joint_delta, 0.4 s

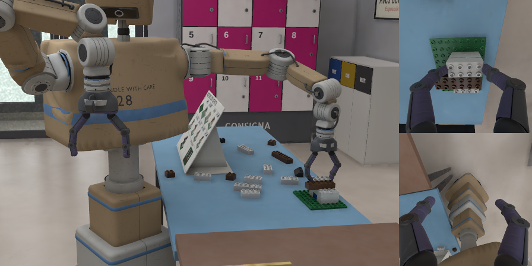R joints 139 35 -115 127 -70 32 -47, 309 -241 296, 0 0 -100, -69 -73 0, 110, tips 0 -63 146, 0 63 146. L joints 92 67 -114 69 -68 9 -24, 352 575 69, -1 -1 -100, 47 88 -1, 56, tips 0 36 145, 0 -37 146. Torso joints 482. Base. Camera 1330 -769 629, -75 61 -24, 63 78 1

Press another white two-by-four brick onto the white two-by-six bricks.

R498497499494499501496499t500500500i500500500 L468485498479530508500485t500464487i500551477 B500500500
